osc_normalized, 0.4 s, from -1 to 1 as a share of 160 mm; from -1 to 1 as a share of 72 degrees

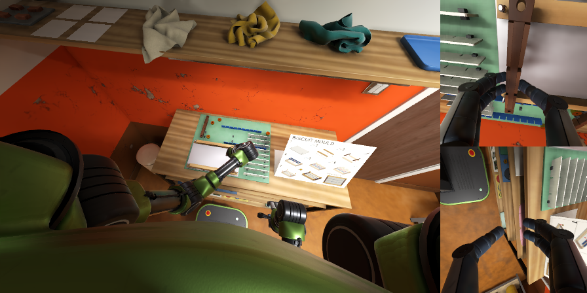R 187 -222 959, 38 0 -93, 93 0 38, 31, tips 0 -25 145, 12 24 147, -12 24 147. L 475 -16 893, 26 -8 -96, 2 100 -8, 14, tips 0 14 144, 12 -17 146, -12 -18 146. Base. Camera 94 11 1743, 45 8 -89, 18 -98 0

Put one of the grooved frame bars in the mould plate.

[0.000, 0.000, 0.000, 0.000, 0.000, 0.000, 0.51, 0.000, 0.000, 0.000, 0.000, 0.000, 0.000, 0.000, 0.000, 0.000, 0.002, -0.050, -0.008, 0.007, 0.002, 0.007, 1.00, 0.000, 0.000, 0.000, 0.000, 0.000, 0.000, 0.000, 0.000, 0.000, 0.000, 0.000, 0.000]
